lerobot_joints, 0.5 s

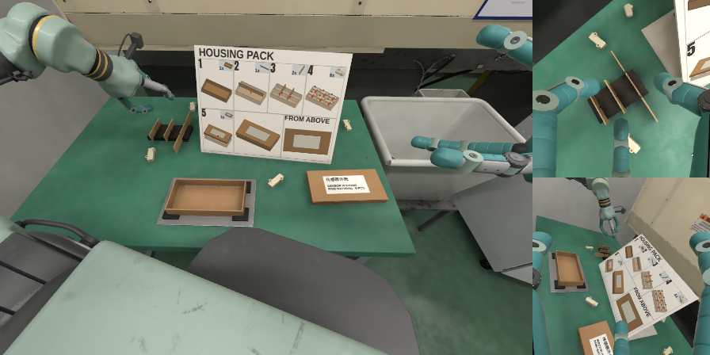R joints 42 41 2 136 -92 77 -112, 359 -113 347, 19 98 -7, 98 -20 -4, 142, tips 0 -82 147, 71 41 147, -71 41 147. L joints -5 95 12 115 -120 72 -71, 483 487 177, 62 0 -79, 13 -99 10, 60, tips 0 46 147, 29 -17 147, -30 -17 147. Torso joints 327. Base. Head 19 53. Camera 93 26 502, 56 19 -81, 33 -94 0
{"right_j1.pos": 42.1, "right_j2.pos": 41.3, "right_j3.pos": 2.1, "right_j4.pos": 136.3, "right_j5.pos": -92.3, "right_j6.pos": 77.5, "right_j7.pos": -112.3, "right_grip.pos": 100, "right_thumb_x.pos": 0.0, "right_thumb_y.pos": -81.8, "right_thumb_z.pos": 146.7, "right_index_x.pos": 70.7, "right_index_y.pos": 40.8, "right_index_z.pos": 146.7, "right_middle_x.pos": -70.7, "right_middle_y.pos": 40.8, "right_middle_z.pos": 146.7, "left_j1.pos": -4.6, "left_j2.pos": 95.1, "left_j3.pos": 12.3, "left_j4.pos": 114.8, "left_j5.pos": -120.0, "left_j6.pos": 71.6, "left_j7.pos": -70.7, "left_grip.pos": 42, "left_thumb_x.pos": 0.0, "left_thumb_y.pos": 45.7, "left_thumb_z.pos": 147.0, "left_index_x.pos": 29.3, "left_index_y.pos": -17.0, "left_index_z.pos": 147.0, "left_middle_x.pos": -29.9, "left_middle_y.pos": -17.5, "left_middle_z.pos": 147.0, "t1.pos": 326.7, "forward.pos": 0.0, "left.pos": 0.0, "turn_left.pos": 0.0, "pan.pos": 19.2, "tilt.pos": 53.5}

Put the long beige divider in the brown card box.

{"right_j1.pos": 42.2, "right_j2.pos": 41.3, "right_j3.pos": 2.1, "right_j4.pos": 136.3, "right_j5.pos": -92.3, "right_j6.pos": 77.5, "right_j7.pos": -112.2, "right_grip.pos": 100, "right_thumb_x.pos": 0.0, "right_thumb_y.pos": -81.8, "right_thumb_z.pos": 146.7, "right_index_x.pos": 70.7, "right_index_y.pos": 40.8, "right_index_z.pos": 146.8, "right_middle_x.pos": -70.7, "right_middle_y.pos": 40.8, "right_middle_z.pos": 146.8, "left_j1.pos": -41.6, "left_j2.pos": 120.7, "left_j3.pos": 18.6, "left_j4.pos": 101.0, "left_j5.pos": -103.0, "left_j6.pos": 51.2, "left_j7.pos": -54.1, "left_grip.pos": 17, "left_thumb_x.pos": 0.0, "left_thumb_y.pos": 21.3, "left_thumb_z.pos": 146.1, "left_index_x.pos": 14.1, "left_index_y.pos": -8.4, "left_index_z.pos": 146.2, "left_middle_x.pos": -14.6, "left_middle_y.pos": -8.6, "left_middle_z.pos": 146.2, "t1.pos": 326.2, "forward.pos": 0.0, "left.pos": 0.0, "turn_left.pos": 0.0, "pan.pos": 19.2, "tilt.pos": 53.5}
